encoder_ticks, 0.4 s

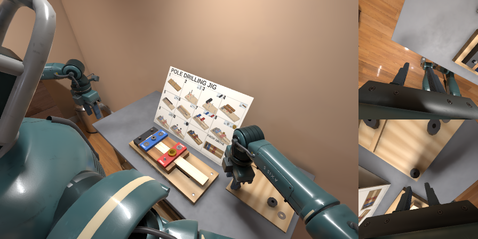R joints 82 74 -92 118 -96 82 -79, 378 -320 78, 0 2 -100, -82 -57 -1, 33. L joints 100 73 -100 123 -88 89 -130, 364 305 143, -1 0 -100, 1 -100 0, 47. Torso joints 409. Base. Camera 35 -318 618, 65 37 -66, 48 -88 -2
2978,2885,1001,3394,956,2979,1144,33,3182,2884,914,3453,1051,3056,570,47,409,0,0,2048

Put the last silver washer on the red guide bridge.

2943,2990,1011,3287,969,2944,1056,33,3182,2884,914,3453,1050,3056,570,47,410,0,0,2048
